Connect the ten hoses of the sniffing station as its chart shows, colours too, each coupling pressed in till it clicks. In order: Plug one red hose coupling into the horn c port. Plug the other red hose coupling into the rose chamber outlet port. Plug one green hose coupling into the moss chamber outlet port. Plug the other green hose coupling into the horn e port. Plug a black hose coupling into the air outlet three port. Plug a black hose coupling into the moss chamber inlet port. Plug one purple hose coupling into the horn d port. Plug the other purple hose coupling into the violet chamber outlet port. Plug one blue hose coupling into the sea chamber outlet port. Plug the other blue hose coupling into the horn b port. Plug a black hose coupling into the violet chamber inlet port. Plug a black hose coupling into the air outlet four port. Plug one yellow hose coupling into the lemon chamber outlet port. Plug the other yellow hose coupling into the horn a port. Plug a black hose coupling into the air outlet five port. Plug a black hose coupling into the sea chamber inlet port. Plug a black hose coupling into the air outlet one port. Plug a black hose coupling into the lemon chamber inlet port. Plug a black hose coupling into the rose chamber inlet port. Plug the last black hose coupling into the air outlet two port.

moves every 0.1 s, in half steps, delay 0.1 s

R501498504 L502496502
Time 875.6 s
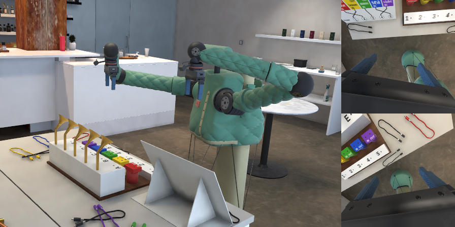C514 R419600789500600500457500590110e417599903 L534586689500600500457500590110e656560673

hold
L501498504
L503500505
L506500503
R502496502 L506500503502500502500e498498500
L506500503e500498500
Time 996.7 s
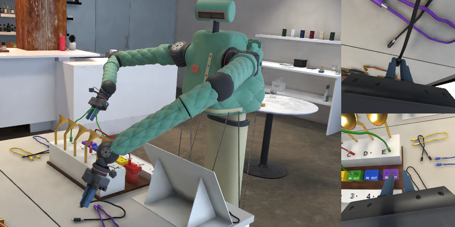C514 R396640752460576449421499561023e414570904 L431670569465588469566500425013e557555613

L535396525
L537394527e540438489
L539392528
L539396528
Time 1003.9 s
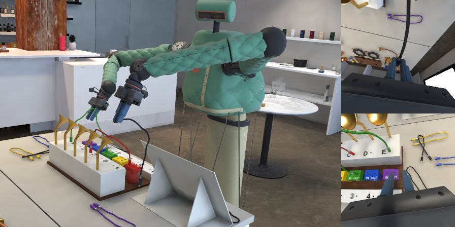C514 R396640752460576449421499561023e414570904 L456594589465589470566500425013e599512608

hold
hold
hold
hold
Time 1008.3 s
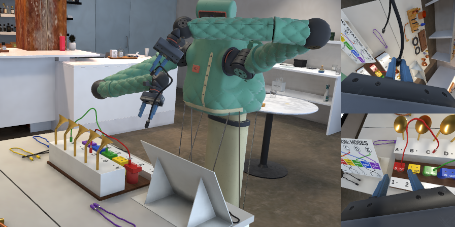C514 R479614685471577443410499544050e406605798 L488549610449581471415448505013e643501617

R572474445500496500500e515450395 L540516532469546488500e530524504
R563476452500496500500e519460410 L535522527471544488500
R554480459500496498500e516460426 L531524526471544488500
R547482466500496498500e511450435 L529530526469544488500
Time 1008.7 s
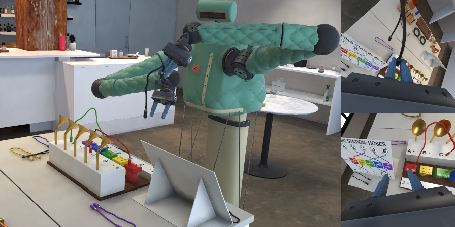C514 R494610674473577442409499542050e410598777 L496553616446579471419461543013e651506618

R540482471500496500500e512458443 L527536526469544488500e521552493
R538486477 L527544524469546488500
R529488480498498500500 L525548522467546487500
R520490487 L525546522467546489500
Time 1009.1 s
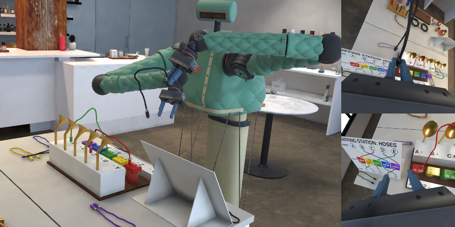C514 R503607667474577441408499540050e413590765 L502561620444578472435480573013e658515618

R513494494500498500500 L525548522467544489500
L523548521467544489500e522544501
L523544521467542487500e518542501
L522540519469538490500
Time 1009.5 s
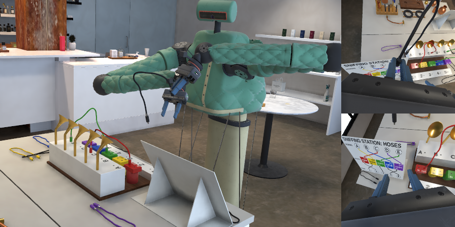C514 R506606664475577441408500539050e415590761 L507571624441576472461504592013e664523619

L518534517473534490500
L516530514477530493500
L514528514481526493500
L512522512485520494500
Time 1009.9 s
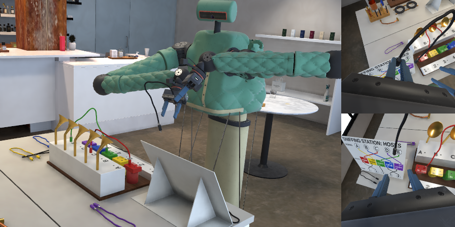C514 R506606664475577441408500539050e415590761 L511580626439574472487525596013e668529620

L509514509486516496500
L507510507490512497500
L505506507494508499500
hold
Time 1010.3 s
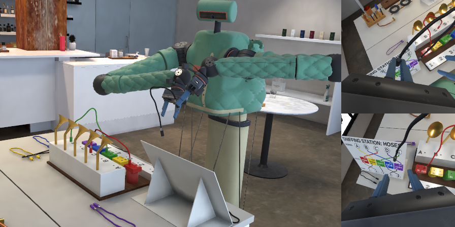C514 R506606664475577441408500539050e415590761 L513584628438574472500535594013e670532621

hold
hold
hold
L499496504
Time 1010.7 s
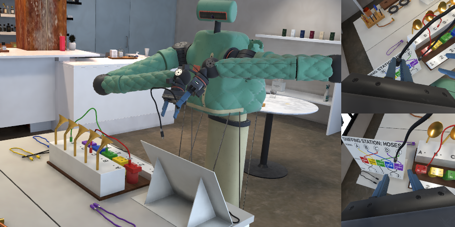C514 R506606664475577441408500539050e415590761 L513584628438573473501536593013e671533621

R499496506 L497496506
R497496506 L497496508
hold
R499498504
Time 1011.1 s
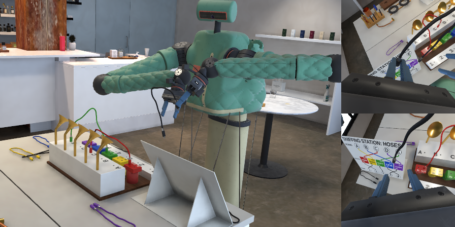C514 R505606664475577441408500539050e415590762 L513584628438573473501535594013e670532621

hold
hold
hold
L499496504
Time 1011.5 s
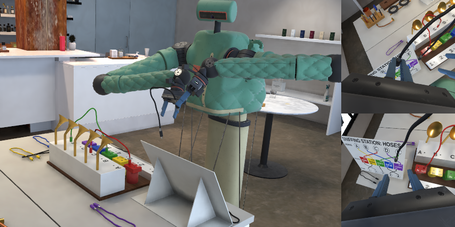C514 R505606664475577441408500539050e415590762 L513584628438573473501535594013e670532621

hold
hold
hold
hold
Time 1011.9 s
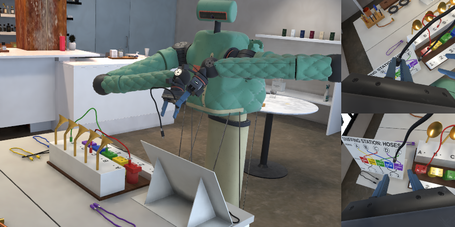C514 R505606664475577441408500539050e415590762 L513584628438573473501535594013e670532621

R500502500496500497500
R499510494495500493500
R498520488491500491500
R495526481490500486500
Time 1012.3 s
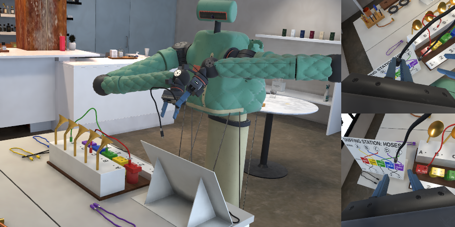C514 R505607664477576440408502539050e414591763 L513584628438573473501535594013e670532621

R492538471486502482500
R491544464483502479500
R491542462482500483500e509558536
R489534464486500486500e510548528
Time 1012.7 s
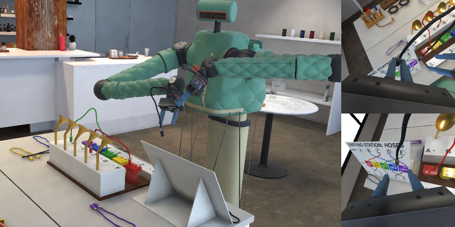C514 R504615657485573433409516539050e415600769 L513584629438573473501535594013e670532621

R487522464491500491500e511530512
R487512466495500493500
R490508472
R489504478498500500500
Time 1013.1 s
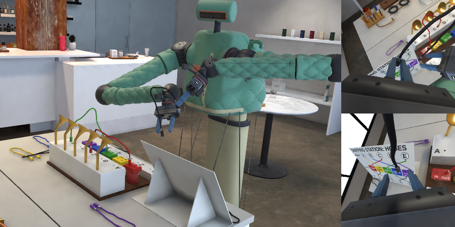C514 R501621649490569428411526537050e416607773 L513584628438573473501535593013e670532621

R494500485
R495498491
hold
hold
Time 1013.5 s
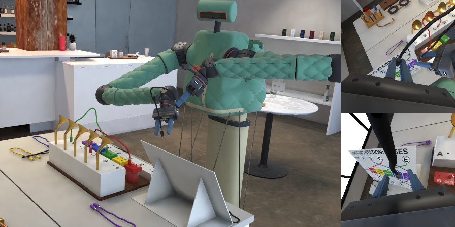C514 R500622645490569428411526537050e417607772 L513584628438573473501535594013e670532621

hold
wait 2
R499496504500500500460
R499496504500500500460
R502496502500500500460
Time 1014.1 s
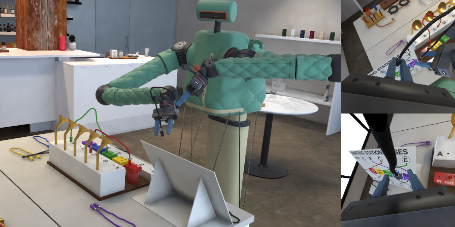C514 R499622645490569428411526537042e417606772 L513584628438573473501535594013e670532621

R502498502500500500479
hold
hold
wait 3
R495498509502502502500 L495500509
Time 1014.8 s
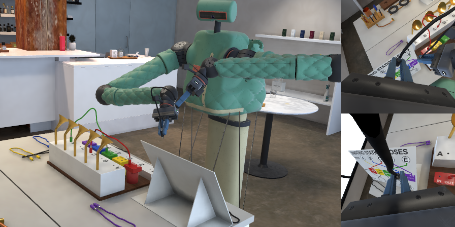C514 R499622645490569428411526537012e417606772 L513584628438573473501535594013e670532621

R486502516503506505500 L490506515
R472508528505510507500 L478514525500502500500
R458512541509514509500 L469520534500504502500
R442518556514520514500 L460528543500504502500e437474473
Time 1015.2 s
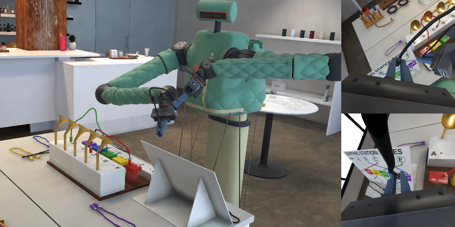C514 R496623649484570431412522542012e416606773 L510587631437573473502535594013e667531619

R430522567516524516500e484492526 L455534550502504502500
R421526576516528516500e481496538 L450538554502506502500
R416528583516528516500e479498546 L448540555502506502500
R415528585514528514500e467472548 L445540559501506504500
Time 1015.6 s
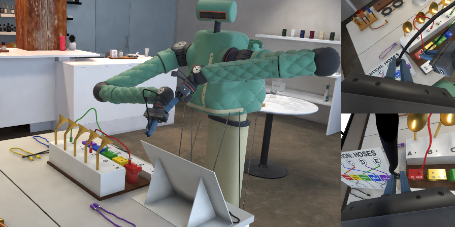C514 R481629662466574443419508558012e411604780 L500595641435573476504535594013e653526614

R418528583511526512500e454430542 L445542559501506504500
R418526579507526509500e451422546 L447542559501506504500
R420526580505524505500 L445542559499506504500
R425526576504522503500 L447540559499504504500
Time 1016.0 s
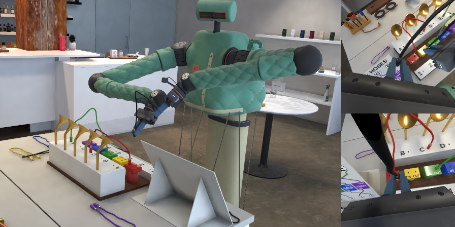C514 R464635678451574455431498572012e403593791 L489604652433571479507534594013e634526608

R422526578500522500500 L445542559502506502500
R426530570496520499500 L448542557502506502500e401524488
R429534563494516499500 L446542557501506504500e398524492
R437542544496512499500 L450538554499504504500e402530496
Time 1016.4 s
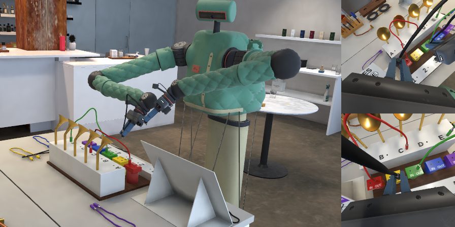C514 R448641693445574462442498581012e398593808 L477613664431570482510534594013e613530605

R444552528496510497500 L452536552499504504500
R456558508 L459532545502504502500
R468556496 L466528538502504502500
R479548491 L476518529
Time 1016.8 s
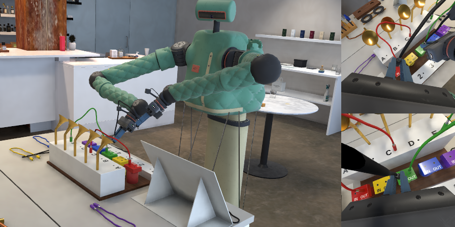C514 R437652697444574464446501584012e398595820 L468621673429569484512533594013e596536604

R489534492 L485508518500502502500
R495522495 L495502509
R496512497
R498504502
